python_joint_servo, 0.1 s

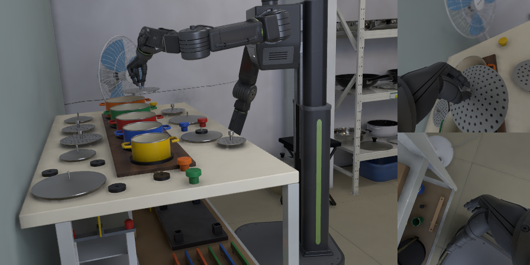R joints 7 21 -54 22 131 -13 23, 276 -276 441, 27 72 -63, 10 -68 -73, 81, tips 13 -10 103, 18 89 104, 3 90 105, -11 90 102, -24 88 86. L joints 81 28 -80 92 68 -62 24, 579 16 1003, 0 0 -100, -76 65 1, 8, tips 11 -28 104, 19 -48 105, 5 -50 105, -9 -36 47, -18 -35 43. Torso joints 730. Base. Camera 352 1622 1177, 0 -97 -24, -100 1 -6
right.servo_j([0.124, 0.362, -0.935, 0.376, 2.289, -0.234, 0.403])
right.gripper.move(0.081)
right.move_thumb(0.013, -0.010, 0.103)
right.move_index(0.018, 0.089, 0.104)
right.move_middle(0.003, 0.090, 0.105)
right.move_ring(-0.011, 0.090, 0.102)
right.move_little(-0.024, 0.088, 0.086)
left.servo_j([1.419, 0.497, -1.391, 1.602, 1.189, -1.087, 0.424])
left.gripper.move(0.008)
left.move_thumb(0.011, -0.028, 0.104)
left.move_index(0.019, -0.048, 0.105)
left.move_middle(0.005, -0.050, 0.105)
left.move_ring(-0.009, -0.036, 0.047)
left.move_little(-0.018, -0.035, 0.043)
torso.move(0.730)
base.move(0.000, 0.000, 0.000)

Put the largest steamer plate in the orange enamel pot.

right.servo_j([0.125, 0.359, -0.931, 0.371, 2.290, -0.237, 0.397])
left.servo_j([1.446, 0.415, -1.378, 1.480, 1.219, -1.097, 0.375])
left.gripper.move(0.000)
left.move_thumb(0.013, -0.041, 0.099)
left.move_index(0.018, -0.040, 0.102)
left.move_middle(0.005, -0.043, 0.102)
